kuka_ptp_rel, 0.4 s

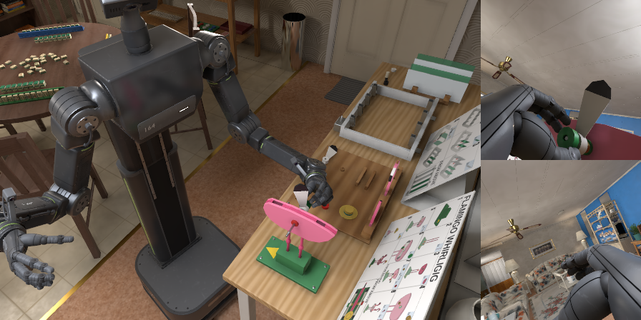R joints -15 14 66 131 -86 67 -155, 346 -410 384, 67 70 -24, 73 -58 35, 81, tips 13 -10 103, 18 89 104, 3 90 105, -11 90 102, -24 88 86. L joints 7 12 2 81 131 -55 -54, 531 137 221, 22 -98 -1, -73 -16 -66, 26, tips 12 -19 105, 20 -58 106, 6 -57 105, -9 -35 47, -18 -35 43. Torso joints 826. Base. Camera 868 -387 981, -54 47 -70, 69 73 -4

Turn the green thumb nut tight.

R: PTP_REL {A1 0.10, A2 0.16, A3 -0.21, A4 -0.11, A5 -0.21, A6 -0.08, A7 0.12}
L: PTP_REL {A1 8.05, A2 31.44, A3 -31.98, A4 14.92, A5 -5.27, A6 36.14, A7 59.52}
L: GRIP(34.9)
L: SET_thumb({thumb_x -0.1, thumb_y -1.8, thumb_z 0.2})
L: SET_middle({middle_x 0.0, middle_y 0.0, middle_z 1.0})
L: SET_ring({ring_x 0.0, ring_y 2.0, ring_z 5.2})
L: SET_little({little_x 0.8, little_y 1.0, little_z 3.5})
